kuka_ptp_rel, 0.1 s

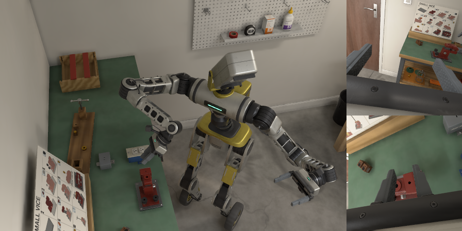R joints 109 31 -106 120 -119 100 137, 472 -162 192, 61 -39 -69, -69 -69 -23, 30. L joints -18 36 67 112 -62 80 -51, 326 445 250, 82 -58 -7, -58 -81 -5, 110. Torso joints 420. Base. Camera 1241 494 1497, -59 -38 -71, -55 84 0

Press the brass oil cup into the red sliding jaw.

R: PTP_REL {A1 1.55, A2 4.40, A3 -1.51, A4 1.82, A5 -0.61, A6 -0.98, A7 -2.38}
L: PTP_REL {A1 0.00, A2 -0.02, A3 -0.02, A4 -0.05, A5 0.00, A6 0.02, A7 -0.05}
